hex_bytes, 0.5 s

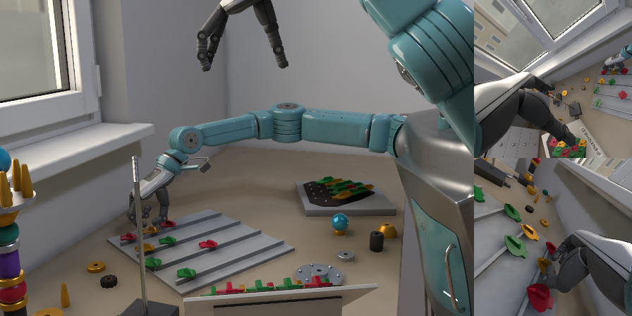R -208 439 1037, -4 99 -11, -80 -9 -59, 5, tips 18 32 107, 18 60 108, 6 44 74. L 11 49 761, 0 100 0, 100 0 6, 96, tips 15 12 123, 21 -106 124, 4 -106 125. Base. Camera 464, 0 26 97, 100 1 0

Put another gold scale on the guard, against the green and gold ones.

8547EF84E7FE80584AFF78008327FC80D7A37FE800800800800800800800800800000800800800800800800800800800800800800
